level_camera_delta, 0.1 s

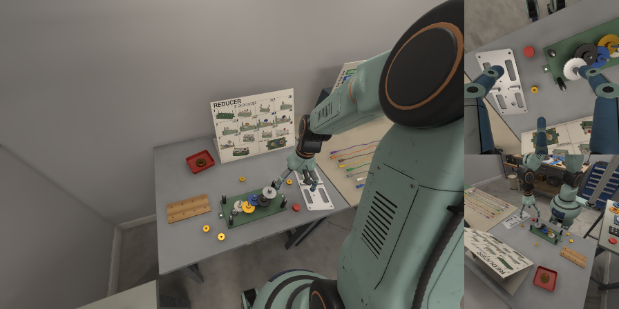R 235 581 375, 0 100 -4, -84 2 54, 132, tips 0 -74 147, 64 37 147, -64 37 147. Base. Camera 715, 0 76 65, 100 0 0

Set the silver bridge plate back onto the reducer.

R524503505499482500501t500501500i500500500m500500500 B500500500
